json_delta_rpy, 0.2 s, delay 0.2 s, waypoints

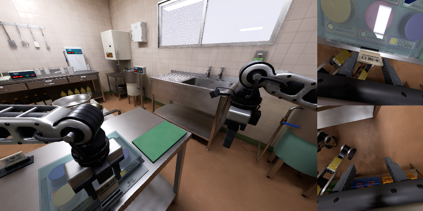R 389 -265 172, 0 0 -100, 71 -70 0, 69. L 308 129 99, 0 0 -100, 68 -73 0, 55. Base. Camera 132 -6 429, 89 -6 -45, -7 -100 0

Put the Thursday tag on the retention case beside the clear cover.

{"right": {"position": {"x": -1.0, "y": 0.6, "z": 0.0}, "rotation": {"roll": -0.4, "pitch": 0.1, "yaw": 0.0}}, "left": {"position": {"x": -1.0, "y": -0.8, "z": -9.5}, "rotation": {"roll": 0.0, "pitch": 0.1, "yaw": -0.6}, "grip": 0.44}}
